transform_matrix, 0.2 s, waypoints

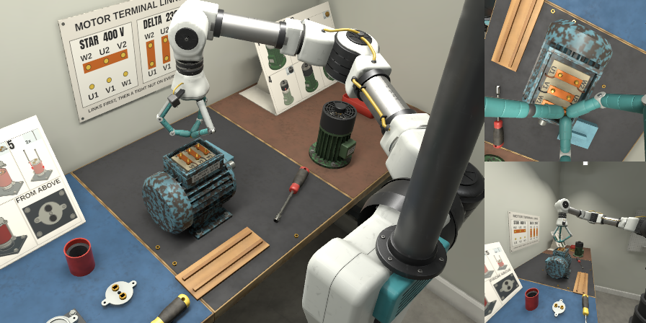R 597 -106 230, -1 0 -100, 100 -5 0, 4, tips 0 -8 165, 7 4 166, -7 4 166. Base. Camera -134 443 947, 54 -54 -65, -67 -74 5
matrix: 0.049 0.999 -0.005 0.597 0.999 -0.049 -0.003 -0.106 -0.003 -0.005 -1.000 0.230; gripper: 0.004; thumb: 0.000 -0.008 0.165; index: 0.007 0.004 0.166; middle: -0.007 0.004 0.166
base: 0.000 0.000 0.000

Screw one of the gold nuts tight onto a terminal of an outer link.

matrix: -0.068 0.998 -0.001 0.601 0.998 0.068 -0.003 -0.074 -0.003 -0.001 -1.000 0.210; gripper: 0.000; thumb: 0.000 -0.003 0.162; index: -0.001 0.000 0.162; middle: 0.000 0.000 0.162
